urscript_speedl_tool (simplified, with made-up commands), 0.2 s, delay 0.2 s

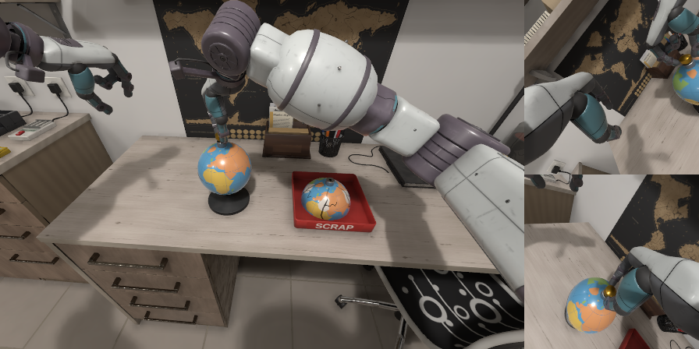R -111 274 516, 1 100 -1, -38 1 93, 15, tips 20 33 153, 24 81 155, 9 55 86. L -360 187 530, -9 90 42, -48 33 -81, 27, tips 21 -25 153, 22 -91 155, 8 -54 93. Base. Camera 528, 0 63 78, 100 0 0

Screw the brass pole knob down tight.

right: speedl(in_tool([0.000, 0.000, 0.000, 0.00, 0.00, 0.00]), a=5)
right: rq_move(248)
right: set_thumb([-0.042, 0.037, 0.000])
right: set_index([0.039, -0.033, 0.001])
right: set_middle([0.000, 0.000, 0.000])
left: speedl(in_tool([0.000, 0.000, 0.000, 0.00, 0.00, 0.00]), a=5)
left: rq_move(198)
left: set_thumb([0.000, 0.000, 0.000])
left: set_index([0.000, 0.000, 0.000])
left: set_middle([0.000, 0.000, 0.000])
set_base([0.000, 0.000, 0.00])
